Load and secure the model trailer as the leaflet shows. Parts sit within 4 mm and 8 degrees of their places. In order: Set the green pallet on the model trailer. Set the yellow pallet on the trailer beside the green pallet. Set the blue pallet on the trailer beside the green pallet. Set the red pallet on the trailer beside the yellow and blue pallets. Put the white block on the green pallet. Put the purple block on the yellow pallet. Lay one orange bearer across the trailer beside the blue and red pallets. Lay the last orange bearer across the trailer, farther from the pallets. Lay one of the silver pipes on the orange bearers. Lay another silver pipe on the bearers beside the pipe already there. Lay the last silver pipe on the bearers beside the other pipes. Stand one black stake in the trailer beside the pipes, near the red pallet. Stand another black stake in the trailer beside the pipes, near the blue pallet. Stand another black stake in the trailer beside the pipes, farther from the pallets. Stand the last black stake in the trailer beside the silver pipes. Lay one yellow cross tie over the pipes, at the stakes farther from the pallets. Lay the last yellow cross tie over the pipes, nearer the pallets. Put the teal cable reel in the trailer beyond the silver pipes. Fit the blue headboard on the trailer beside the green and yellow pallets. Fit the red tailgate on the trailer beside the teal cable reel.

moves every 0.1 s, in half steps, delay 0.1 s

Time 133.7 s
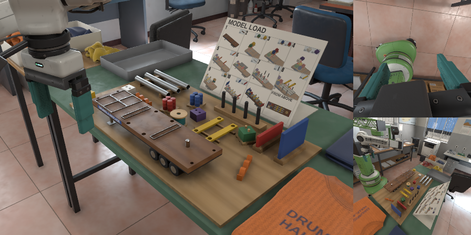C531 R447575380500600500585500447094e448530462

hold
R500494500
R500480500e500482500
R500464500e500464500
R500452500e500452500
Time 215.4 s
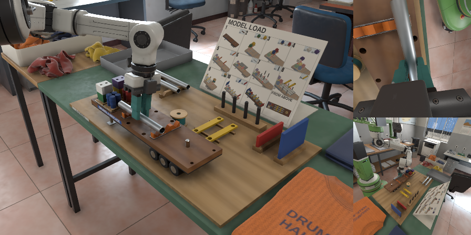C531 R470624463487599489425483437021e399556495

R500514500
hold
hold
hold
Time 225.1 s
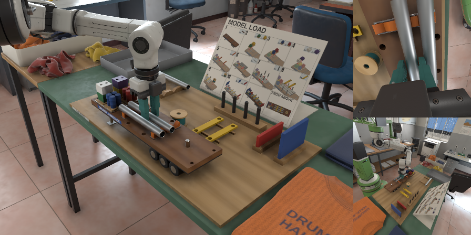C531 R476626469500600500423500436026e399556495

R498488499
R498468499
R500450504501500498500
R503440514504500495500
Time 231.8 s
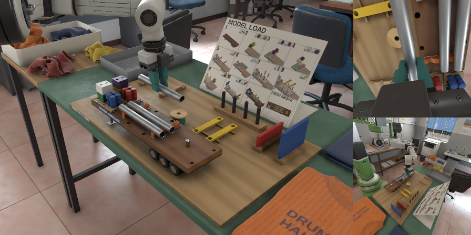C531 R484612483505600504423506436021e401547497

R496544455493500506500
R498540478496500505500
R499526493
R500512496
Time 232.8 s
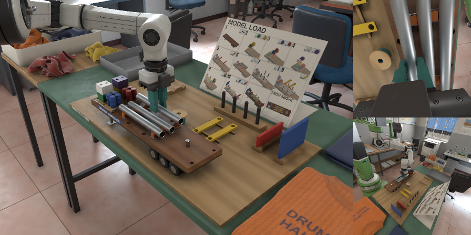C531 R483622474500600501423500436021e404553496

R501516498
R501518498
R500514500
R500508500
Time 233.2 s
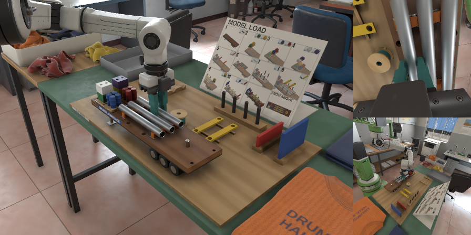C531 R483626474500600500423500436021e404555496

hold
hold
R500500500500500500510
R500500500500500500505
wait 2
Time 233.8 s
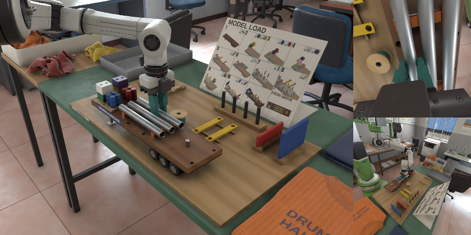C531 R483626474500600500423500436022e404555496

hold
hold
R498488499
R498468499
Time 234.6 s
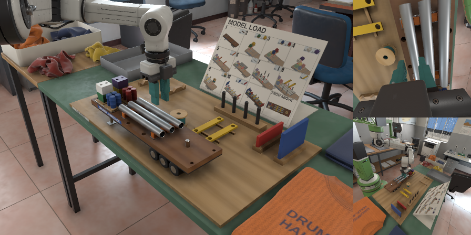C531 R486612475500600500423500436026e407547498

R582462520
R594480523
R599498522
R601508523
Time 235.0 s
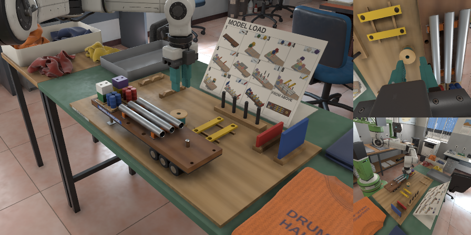C531 R506607480500600500423500436030e425545498

R599516522e588502484
R599520522e591502478
R598524524e591508472
R598526524e591510465
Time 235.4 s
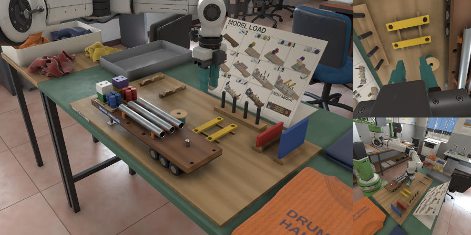C531 R527611484500600499423499436030e445546493

R596528523e592510459
R594530523e593512451
R582534520e587510449
R569536517e576510449
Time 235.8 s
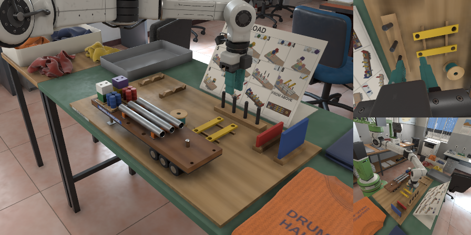C531 R546617489500600499423499436030e465548483

R549534513e558516457
R529532507
R511524504
hold
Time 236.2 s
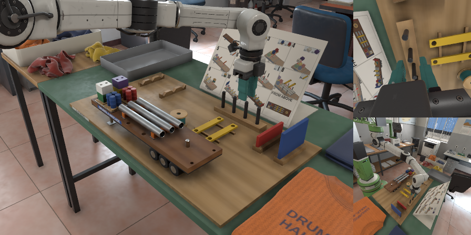C531 R553623491500600500423500436030e473551476

hold
hold
R501514503
R503528503
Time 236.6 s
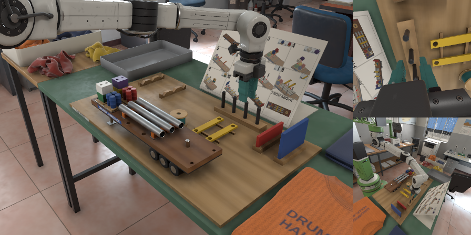C531 R554624491501600500423500436030e473551475

R501534503
R500530500
R500518500
hold
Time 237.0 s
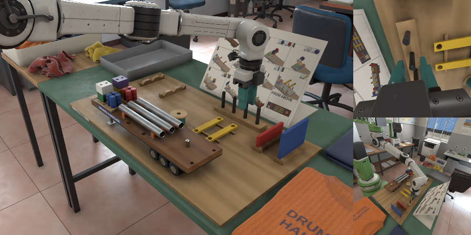C531 R554630491500600500423500436030e475555473

R500500500
R500500500500500500470
hold
hold
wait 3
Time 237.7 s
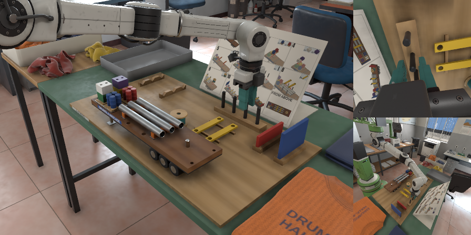C531 R554630491501600500423500436018e475555473

hold
hold
R500498500
R500488500
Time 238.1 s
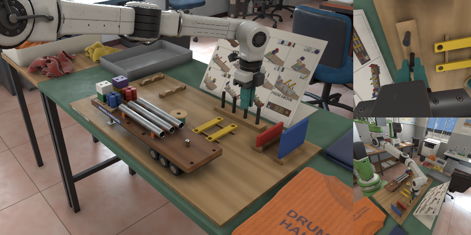C531 R554630491501600500423500436011e475555473

R498476499
R498466499
R498458499
R479454498
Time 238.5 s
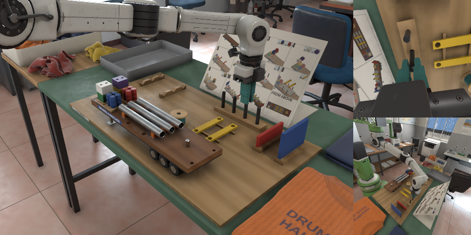C531 R554624491501600500423501436011e473552475

R456456497e449476546
R429460495e422478559
R409466491499500502500e405484561
R398472491e398488556
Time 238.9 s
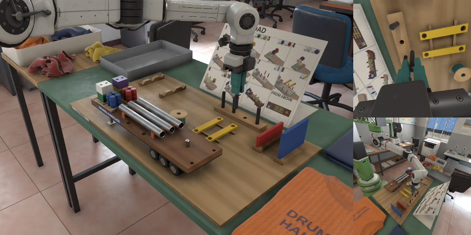C531 R540616490501600501423501436011e458547487

R396474491
R394478490
R394478490
R394480490
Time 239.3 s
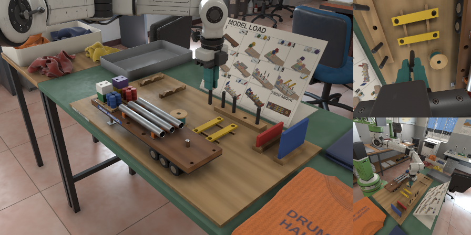C531 R518611488501600501423501436011e436546496

R394480490e400488518
R393480492e398484513
R396480491e398488507
R402484491e405492501
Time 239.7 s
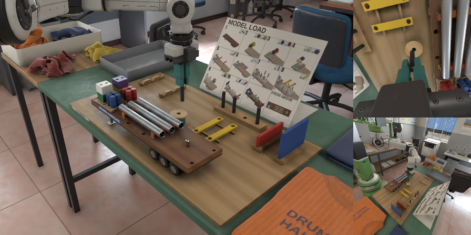C531 R496607487500600501423501436011e414544499

R412490493
R431500494
R453510494
R475514497
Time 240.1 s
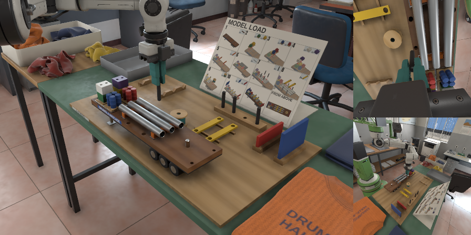C531 R481606485500600500423500436011e399544497

R492514499
hold
hold
hold
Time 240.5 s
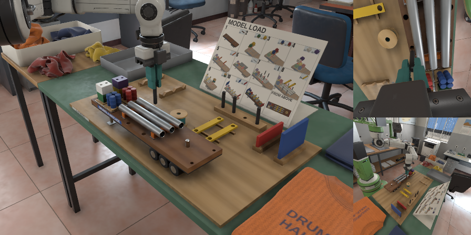C531 R480608485500600500423500436011e399545497

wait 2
R500516500
R501530498501498498500
R501532498
R500526500
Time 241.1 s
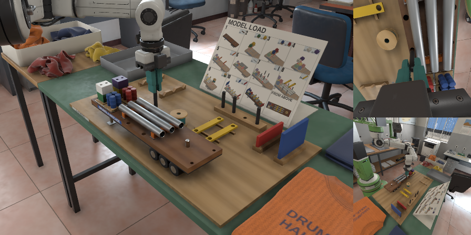C531 R480613485500600500424501436011e398548497

R500522500
R500518500
R500520500e503504499
R500524500
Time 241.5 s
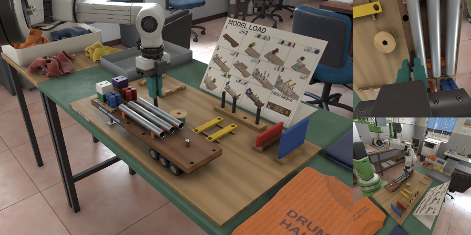C531 R480618485500600500424500436011e399550496

R500516500
hold
hold
R500502500500500500511
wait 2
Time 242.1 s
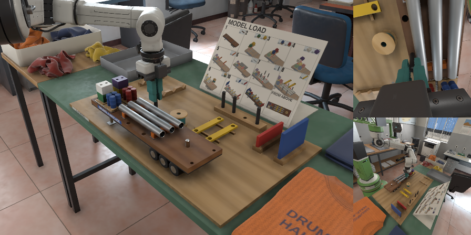C531 R480619485500600500423500436011e399551496

hold
hold
hold
R500494500
R500484500
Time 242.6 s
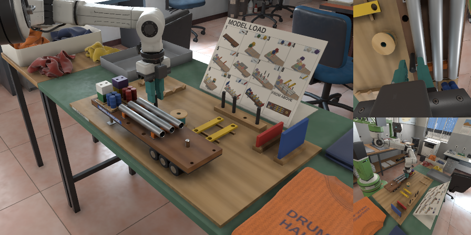C531 R480620485501600500423500436022e399551496

R500474500
R500466500
R511466504498500499500
R533470513497500497500
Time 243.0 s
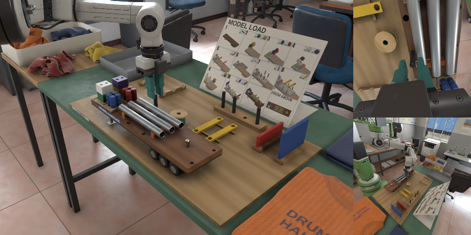C531 R480614485501600500424501436022e399548497

R561482526493500495508
R583498535490500494500
R596510540490500492500e577514503
R600516542491502490500e580514500
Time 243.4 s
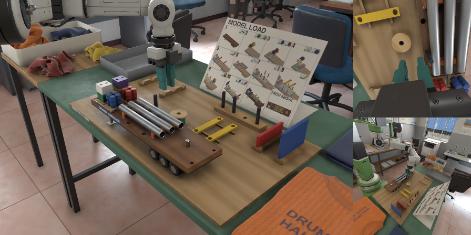C531 R494612491504600494424499436022e412549498

R601518545491502490500e582518494
R601520545491500490500e586518489
R600518542491500490500
R597520543491500490500
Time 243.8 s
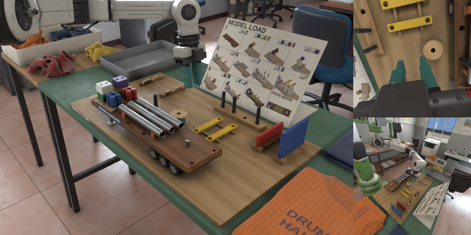C531 R516615501511599487423500436030e431553495

R590522540490500492500
R579522534492500493500
R561522525496500494500
R538522517498498495500
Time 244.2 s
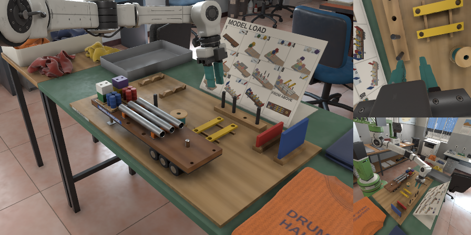C531 R534620508516597479423499436030e450556489

R520516510
R509506506501500498500
hold
hold
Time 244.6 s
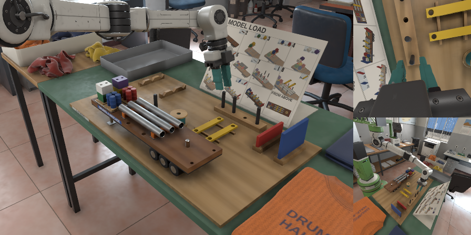C531 R538622510517596479423500436030e454556487

hold
R500516500
R499532502
R500540500
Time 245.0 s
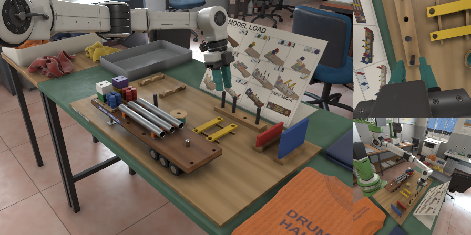C531 R538626510517596479423500436030e454558486

R500534500
R500520500
hold
R500500500
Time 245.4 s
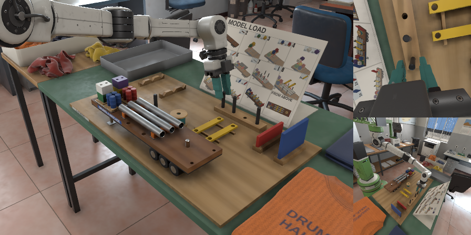C531 R538630510517596479423500436030e456560485

R500500500500500500470
hold
hold
hold
hold
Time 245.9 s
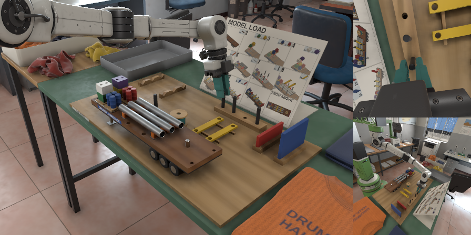C531 R538631511517596479423500436012e456560485

hold
R498498499
R498488499
R500476500
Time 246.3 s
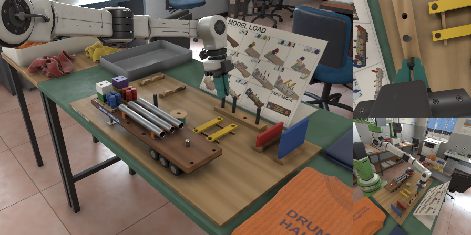C531 R538630510517596479423500436011e455560485

R500464500
R497458497e486476514
R479454487500506500500e462478524
R458454475500516500500e441484530
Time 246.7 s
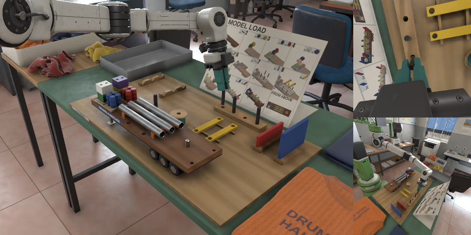C531 R536621509517596479422500437011e451556488

R435460459498522499500e416492533
R418464448498526499500
R406470443498526499500
R403474440499528502500
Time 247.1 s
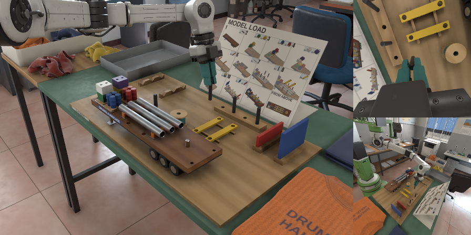C531 R520614500514596477412501452011e431555495

R403476440499528502500e411498512
R405476442497528501500e415496507
R404474444497528501500e415496503
R402476444497528501500e416494499
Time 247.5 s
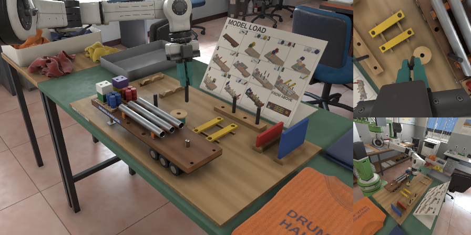C531 R500609487509596474405501470011e412555496

R400474447499526502500
R402474450499526502500
R399474451499528502500
R400478454497528501500
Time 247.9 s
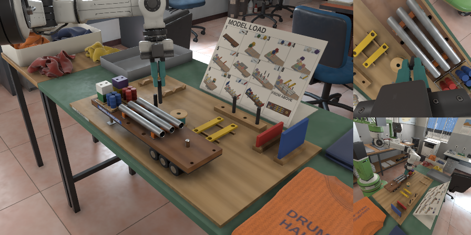C531 R479604477503596474401501489011e394554495

R405488458497526501500e422494480
R414502461499524502500e429496478
R439518474500520500500
R465530484500514500500
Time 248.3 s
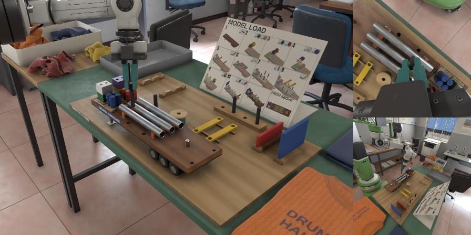C531 R461604469499596473400500506011e380554490

R486528492
R494518498499502502500
R499508502
hold
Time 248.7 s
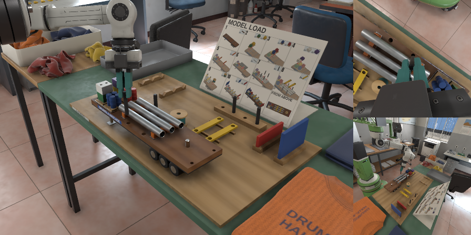C531 R459608468497596472400500509011e379556489

hold
R501500498
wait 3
R500514500
R500530500
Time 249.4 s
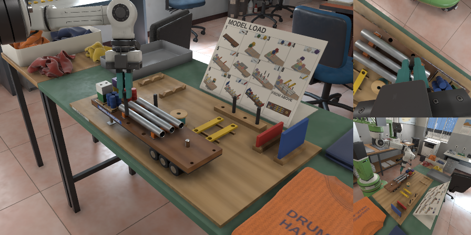C531 R459609468497596473400500509011e379557489

R500532500
R500526500501500498500
R500520500
R500518500
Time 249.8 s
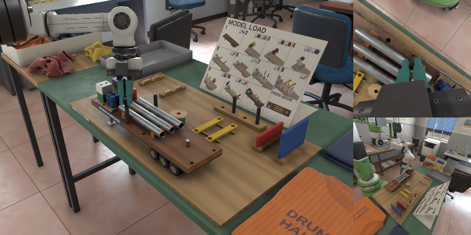C531 R459615468498596473400500509011e378560487

R502520501
R500524500
hold
R500504500
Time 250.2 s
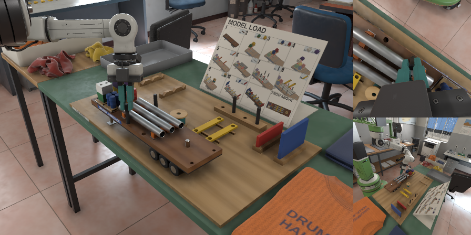C531 R459619468498596473400500509011e378563486

R500502500
hold
R500502500500500500511
hold
hold
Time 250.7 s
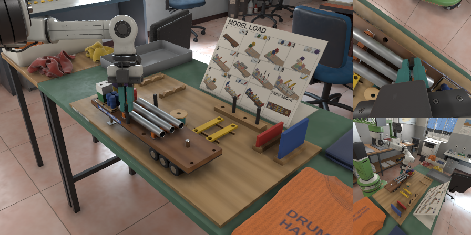C531 R459620468498596472400500509014e378563486

hold
hold
R500488500
R500478500
